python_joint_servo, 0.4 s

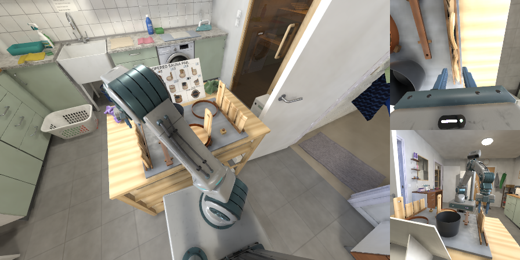R joints -43 36 -18 86 13 60 16, 546 293 1016, -1 1 -100, -11 99 1, 36. Torso joints 543. Base. Head -18 51. Camera -5 126 1549, 60 -20 -78, -31 -95 0
arm.servo_j([-0.753, 0.625, -0.321, 1.498, 0.225, 1.056, 0.272])
arm.gripper.move(0.036)
torso.move(0.543)
base.move(0.000, 0.000, 0.000)
head.move(-0.317, 0.889)

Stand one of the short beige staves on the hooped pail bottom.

arm.servo_j([-0.747, 0.648, -0.311, 1.530, 0.233, 1.001, 0.263])
